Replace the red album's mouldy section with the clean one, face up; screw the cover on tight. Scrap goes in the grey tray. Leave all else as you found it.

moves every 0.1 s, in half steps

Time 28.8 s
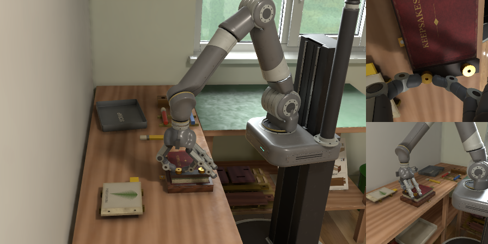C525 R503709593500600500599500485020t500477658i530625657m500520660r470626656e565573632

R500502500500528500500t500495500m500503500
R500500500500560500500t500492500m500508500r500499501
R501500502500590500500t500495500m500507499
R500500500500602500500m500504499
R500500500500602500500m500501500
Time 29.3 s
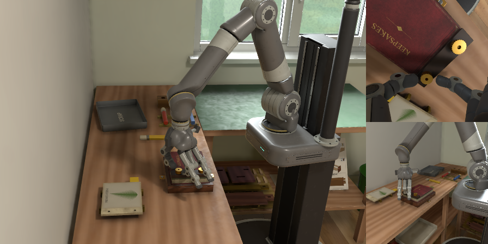C525 R503710593500600500564500423033t500471658i530625657m500527660r470625656e566573629

R500500500500602500500
R501500502500602500500
R500500500500602500500
R500500500500602500500e513500478
R500500500500602500500
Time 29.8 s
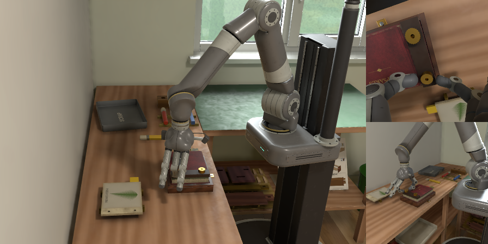C525 R503710593500600500470500405034t500470658i530625657m500527660r470625656e568574625

R502500499500602500500
R501500502500602500500
R501500502500602500500
R500500500500602500500
R500500500500602500500
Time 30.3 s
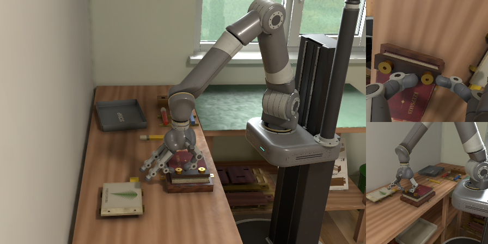C525 R503710593500600500404500474034t500470658i530625657m500527660r470625656e571574620

R500500500500602500500
R500500500500602500500
R500500500498602501500e515506475
R500500500500602500500
R502500499500602500500
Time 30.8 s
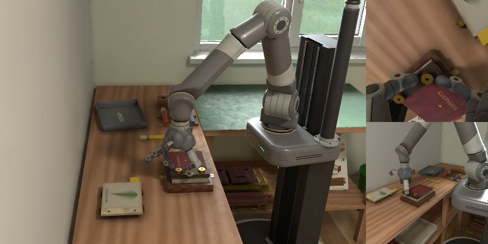C525 R503710593500600500426500567034t500470658i530625657m500527660r470625656e574575614

R500500500500602500500
R500500500500600500500
R500500500500602500500
R500500500500602500500
R500500500500602500500e520518455
